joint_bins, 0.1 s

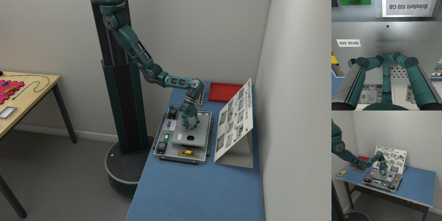R joints -44 31 65 -40 -103 -82, 456 261 70, 1 0 -100, -49 87 -1, 8, tips 0 -5 152, 6 3 152, -21 12 152. Torso joints 751. Base. Camera 1478 -144 1043, -76 21 -62, 30 95 -5

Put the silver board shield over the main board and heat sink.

128 128 128 128 128 128 0 128 116 135 141 135 139 114 136 137 128 128 128 128
